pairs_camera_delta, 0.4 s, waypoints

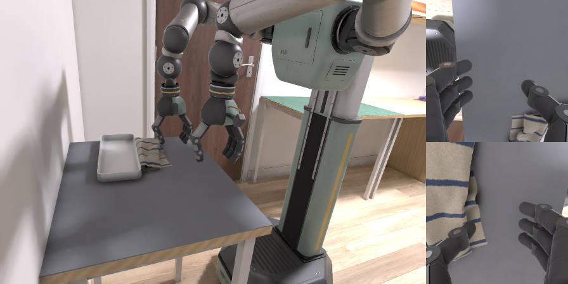R -136 -13 875, -2 92 39, 92 -14 36, 55, tips 0 -37 145, 23 36 147, 0 36 147, -23 36 147. L 6 31 654, -9 93 36, -92 6 -40, 63, tips 0 41 145, 23 -39 147, 0 -39 147, -23 -40 147. Base. Camera 380, 9 -93 -36

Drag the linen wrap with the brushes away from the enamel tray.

R: position x=-7 y=+33 z=+11 grip=+1 thumb thumb_x=+0 thumb_y=+0 thumb_z=+0 index index_x=+0 index_y=+0 index_z=+0 middle middle_x=+0 middle_y=+0 middle_z=+0 ring ring_x=+0 ring_y=+0 ring_z=+0 | L: position x=+0 y=+0 z=+0 rotation rx=-0.1 ry=+0.0 rz=+0.0 grip=+1 thumb thumb_x=+0 thumb_y=+0 thumb_z=+0 index index_x=+0 index_y=+0 index_z=+0 middle middle_x=+0 middle_y=+0 middle_z=+0 ring ring_x=+0 ring_y=+0 ring_z=+0 | base forward=+0 left=+0 turn_left=+0.0
